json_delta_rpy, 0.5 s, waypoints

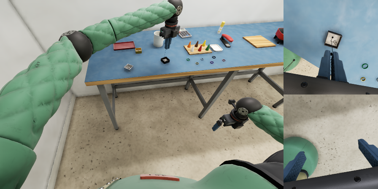R 369 -525 721, 0 0 -100, 0 -100 0, 110. L 831 -279 976, 0 -1 -100, 43 -90 0, 4. Camera 136 -18 1392, 63 -9 -78, -14 -99 0

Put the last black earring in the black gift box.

{"right": {"position": {"x": 0.0, "y": -0.1, "z": 0.0}, "rotation": {"roll": 0.0, "pitch": -0.1, "yaw": 0.0}}, "left": {"position": {"x": -10.9, "y": -24.3, "z": -13.0}, "rotation": {"roll": 0.0, "pitch": -0.1, "yaw": 0.0}, "grip": 0.00}}
